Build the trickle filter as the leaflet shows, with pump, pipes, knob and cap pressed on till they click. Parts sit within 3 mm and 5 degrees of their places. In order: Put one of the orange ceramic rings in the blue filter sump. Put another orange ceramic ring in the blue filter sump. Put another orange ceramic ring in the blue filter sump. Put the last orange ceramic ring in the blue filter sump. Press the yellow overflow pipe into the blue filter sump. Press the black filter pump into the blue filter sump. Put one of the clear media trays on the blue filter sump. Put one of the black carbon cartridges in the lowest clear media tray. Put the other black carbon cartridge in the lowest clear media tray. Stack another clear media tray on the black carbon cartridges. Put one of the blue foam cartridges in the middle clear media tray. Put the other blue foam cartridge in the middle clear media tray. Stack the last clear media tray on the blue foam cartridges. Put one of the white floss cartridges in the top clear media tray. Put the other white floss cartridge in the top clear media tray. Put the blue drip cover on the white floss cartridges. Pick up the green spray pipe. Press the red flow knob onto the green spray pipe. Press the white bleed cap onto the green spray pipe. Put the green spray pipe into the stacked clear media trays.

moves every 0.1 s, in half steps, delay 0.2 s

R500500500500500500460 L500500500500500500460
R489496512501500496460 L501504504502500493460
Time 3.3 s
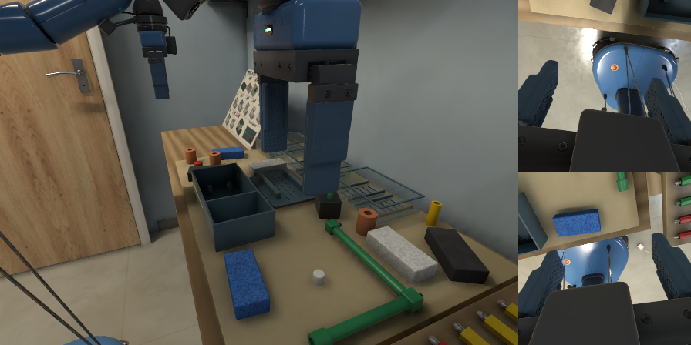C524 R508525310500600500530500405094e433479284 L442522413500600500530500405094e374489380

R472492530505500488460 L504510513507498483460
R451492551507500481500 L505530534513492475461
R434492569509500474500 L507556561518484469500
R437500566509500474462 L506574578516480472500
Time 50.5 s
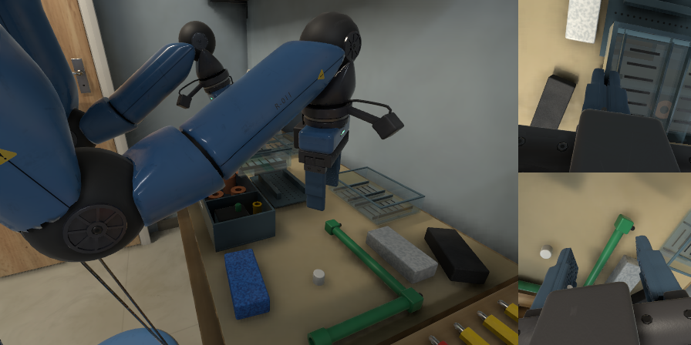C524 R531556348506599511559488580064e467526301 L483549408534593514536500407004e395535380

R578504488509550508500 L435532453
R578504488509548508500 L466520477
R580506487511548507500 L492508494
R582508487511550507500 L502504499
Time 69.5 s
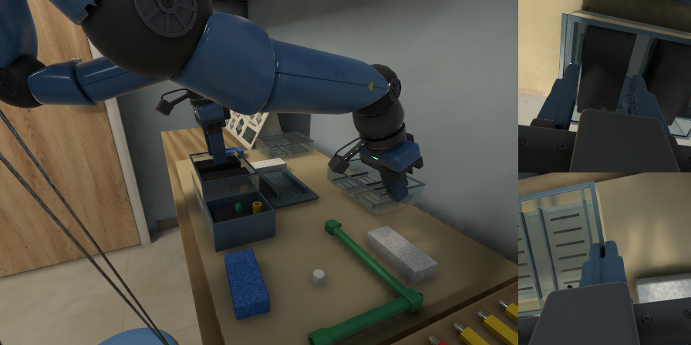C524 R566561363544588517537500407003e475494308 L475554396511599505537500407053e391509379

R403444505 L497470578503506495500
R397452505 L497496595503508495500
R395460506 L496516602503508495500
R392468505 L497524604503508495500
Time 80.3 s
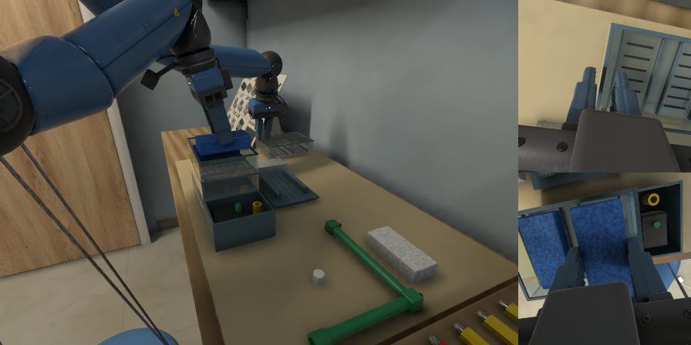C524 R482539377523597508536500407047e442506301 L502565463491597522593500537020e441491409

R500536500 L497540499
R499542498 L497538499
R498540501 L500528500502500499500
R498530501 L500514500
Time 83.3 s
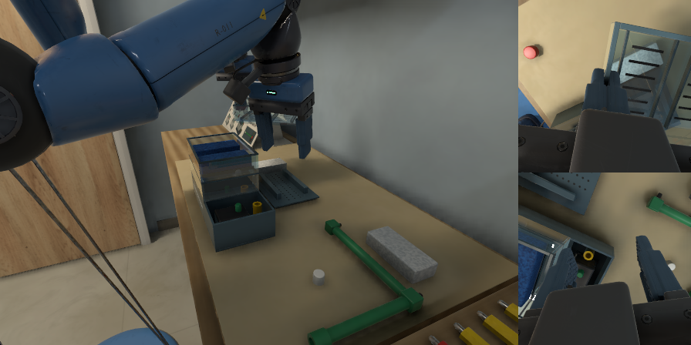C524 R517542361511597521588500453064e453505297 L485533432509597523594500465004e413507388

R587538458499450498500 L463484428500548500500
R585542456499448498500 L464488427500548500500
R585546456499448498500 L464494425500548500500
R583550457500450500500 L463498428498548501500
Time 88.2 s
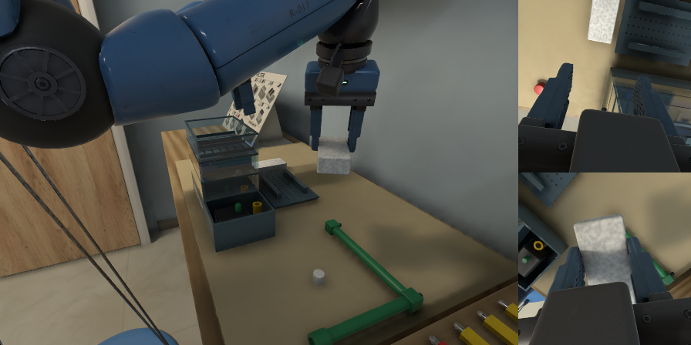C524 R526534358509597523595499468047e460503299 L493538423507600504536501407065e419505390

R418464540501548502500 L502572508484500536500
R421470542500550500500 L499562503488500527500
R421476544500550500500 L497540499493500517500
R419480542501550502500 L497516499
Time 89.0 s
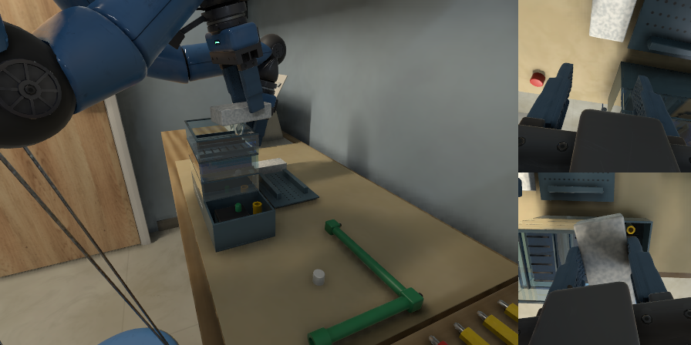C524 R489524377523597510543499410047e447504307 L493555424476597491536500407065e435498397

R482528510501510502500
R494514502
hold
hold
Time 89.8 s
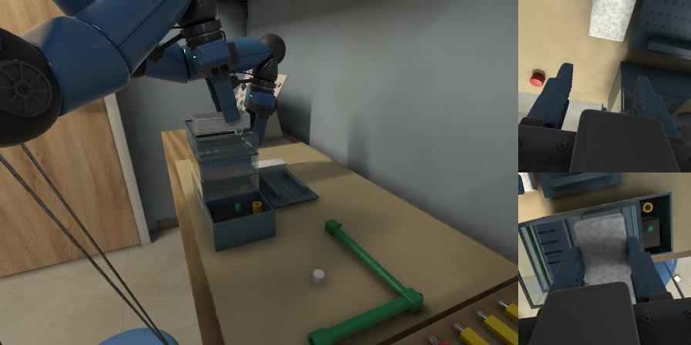C524 R485528379523597508536500407047e445504307 L493555424476597491536500407065e434498397

R500542500
R499540498
R497530499
R498518501
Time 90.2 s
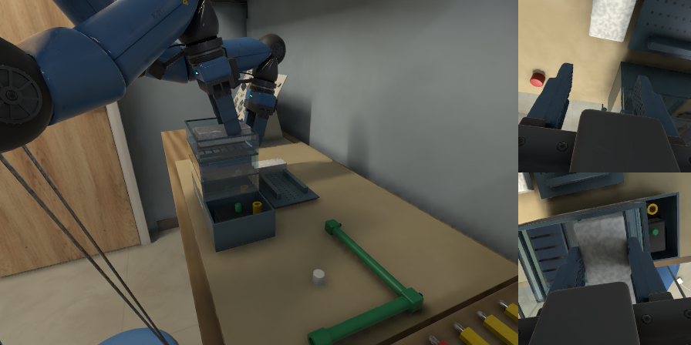C524 R485537379523597509536500407047e443505304 L493555424476597491536500407065e434498397

R500510500
hold
hold
R500500500502500499514
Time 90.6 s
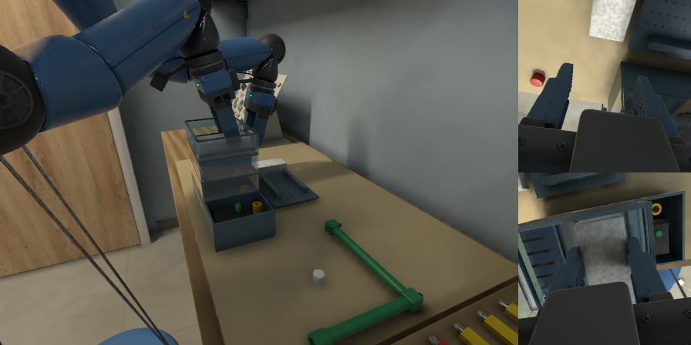C524 R485539379523597509536500407047e443506303 L493555424476597491536500407065e434498397

R500500500502500499507
hold
hold
hold
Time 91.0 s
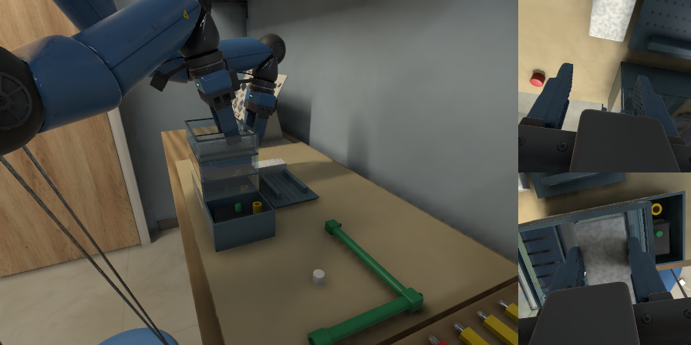C524 R485539379523597509536501407057e443506303 L493555424476597491536500407065e434498397

hold
R500492500 L505508503
R500482500 L517522507
R500470500 L527538512
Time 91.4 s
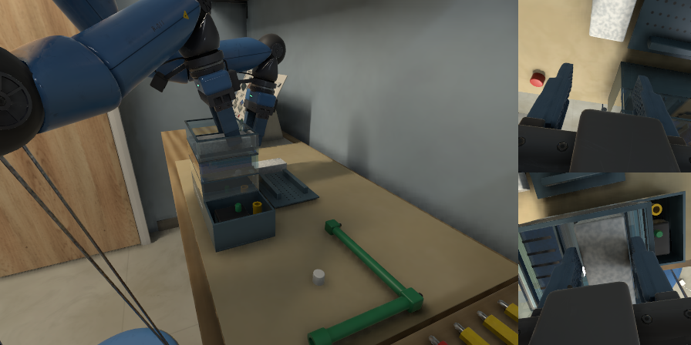C524 R485539379523597510536501407054e443506303 L494556424476597491536500407065e435498398

R500460500 L536554516
R508454498500492500474 L532554515
R520454491499476498500 L519542509
R529462487499462498500 L509526503
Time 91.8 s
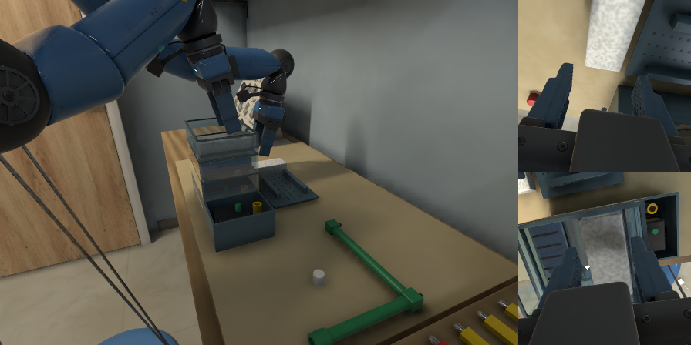C524 R486531379523597510538501408054e444505305 L501567427475596490536500407065e444492401

R534476483501456497500 L503510501
R536490482503452497500
R537498484503452497500
R535502485503452497500
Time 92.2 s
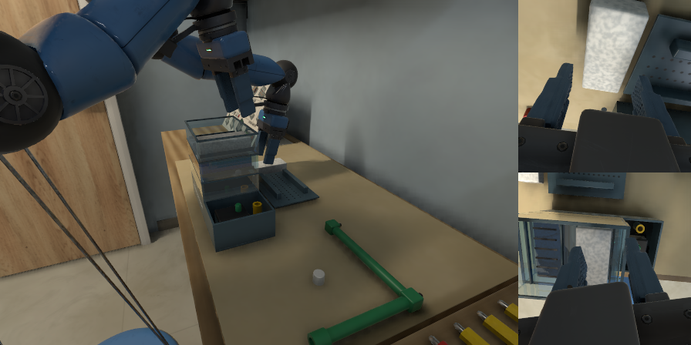C524 R493525375520596519566501425029e447505303 L502570428476597491536500407065e446490403

R535506485503452497500
R534510483501452497500
R534512483501452497500
R534514483503452497500
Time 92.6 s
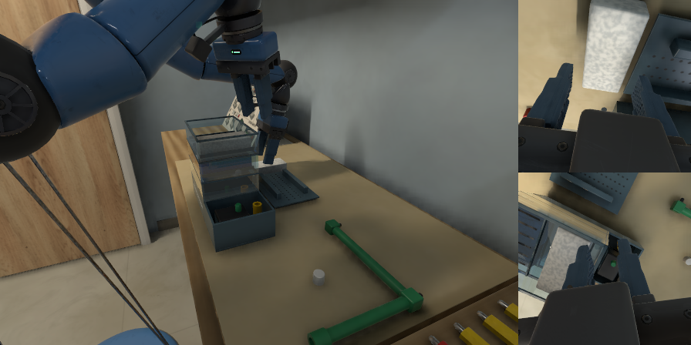C524 R501526372513595527589501455028e449506300 L502570428476597491536500407065e446490403

R534518483504452499500
R536522482504452499500
R536528482504452499500
R534536481504452499500
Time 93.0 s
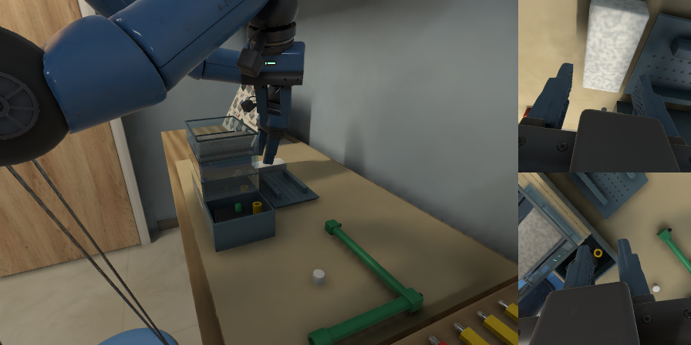C524 R510531367501594533600500495028e454505298 L502570428476597491536500407065e446490403

R531546480504450499500
R528560483504456499500
R523576486502466499500
R514570491502480499500
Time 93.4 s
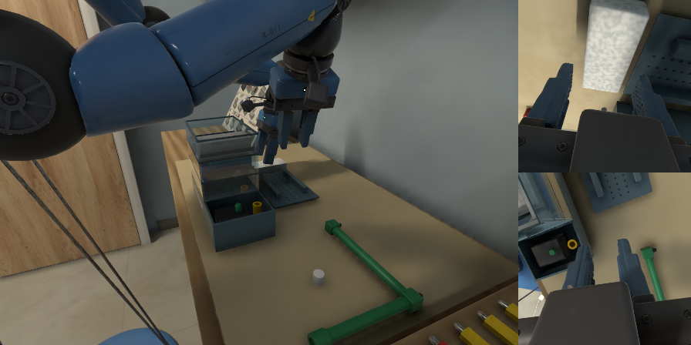C524 R516541364491594534596500527028e459504298 L502570428476597491536500407065e446490402

R507544496502492499500
R501520497
R500506500
hold
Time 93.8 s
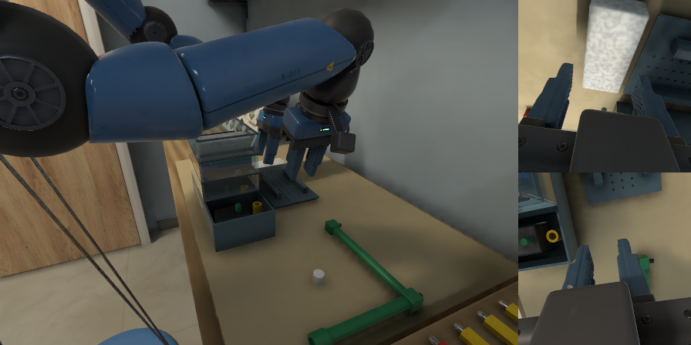C524 R518552363487593534593500536028e460503297 L502570428476597491536500407065e446490403

hold
L499514498
L499526498
L500524500
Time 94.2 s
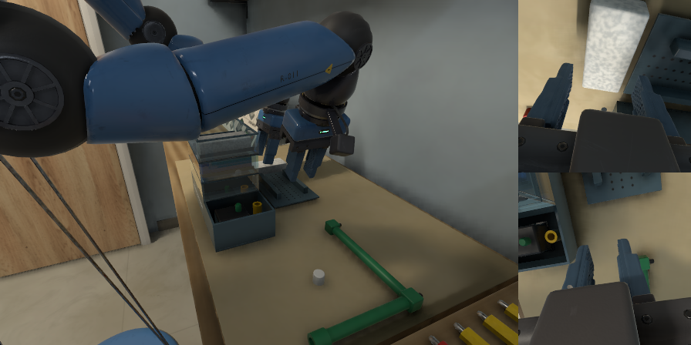C524 R518552363487593534593500536028e460503298 L502572428476597491536500407065e447489403

L503516501500500500460
L500508500500500500460
L497502499500500500460
L500500500500500500460
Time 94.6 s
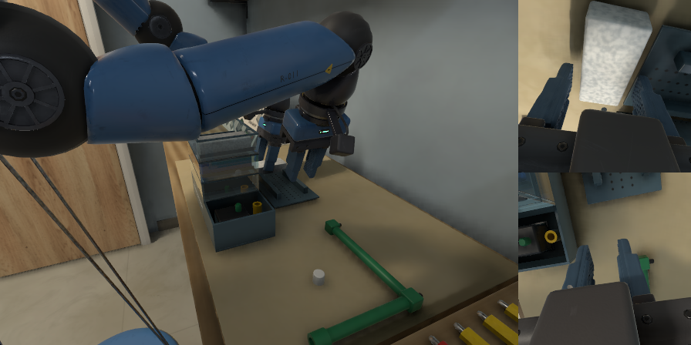C524 R518552363487593534593500536028e460503298 L502576428475596490536500407051e449487404

L500500500500500500490
L500500500502500499490
L500498500500500500490
L500488500
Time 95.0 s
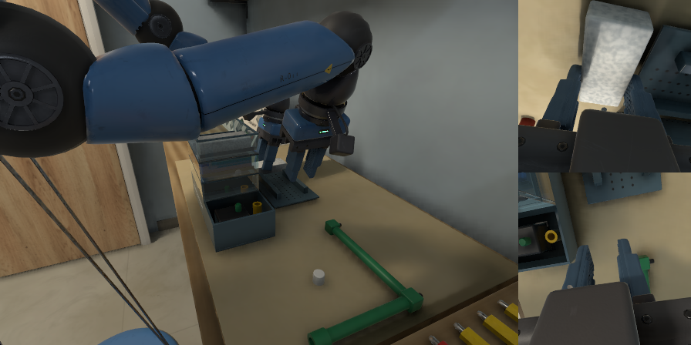C524 R518552363487593534593500536028e460503297 L502576428475597491536500407047e449487404

L500474500
L500462500
L499450498501502497500
L497438497504512492500
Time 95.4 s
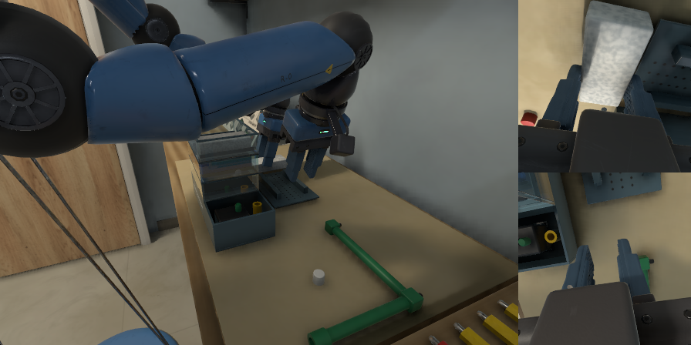C524 R518552363487593534593500536028e460503298 L502569428476597491536500407047e447490403

L494428495507522487500
L491428490510534486500
L488432487511546488500
L487440485510550493500
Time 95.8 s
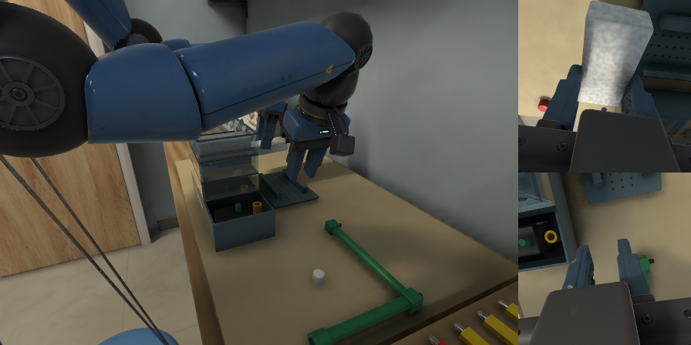C524 R518552363487593534593500536028e460503298 L500554426485599501516503401047e437497397

L487446485511552494500
L487450485511554496500
L487454485510552499500
L486458483510552499500
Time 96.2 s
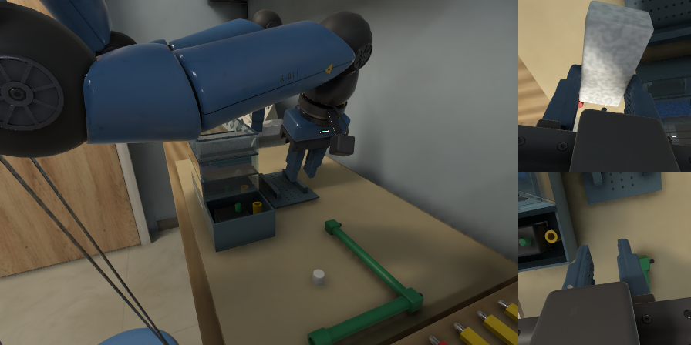C524 R518552363487593534593500536028e460503298 L498543424492599512481511402047e429502391

L486460483512552498500
L486460483513552500500
L486462483511552503500
L487466485511552503500
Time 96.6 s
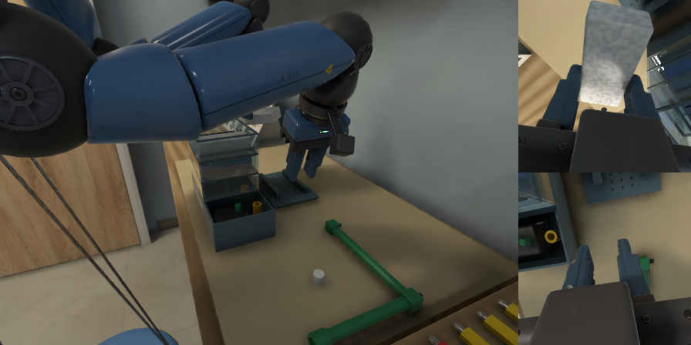C524 R518552363487593534593500536028e460503298 L495534420500597523445519419047e423505387

L489468485511552503500
L488468483511550503500
L488468483511550503500
L486470481512552505500
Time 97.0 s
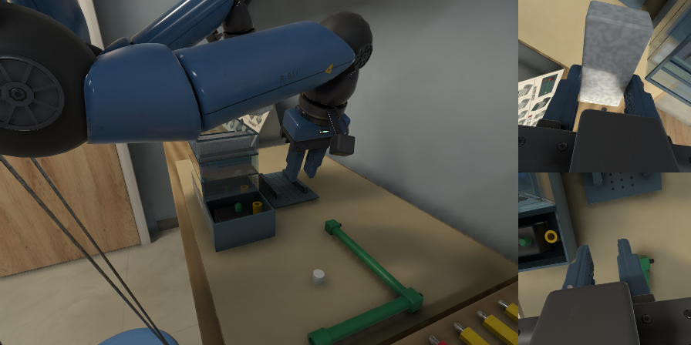C524 R518552363487593534593500536028e460503298 L492526416509595530417524449047e417506384

L486472481512552505500
L488476481512552505500
L488476483510552505500
L488478481510552505500
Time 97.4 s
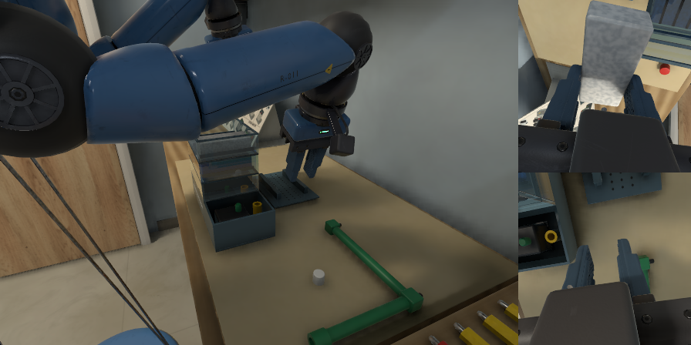C524 R518552363487593534593500536028e460503298 L489520412519592533404524488047e411508382

L488480481510552505500
L485482480509552508500
L485484480508550506500
L487488479510550505500
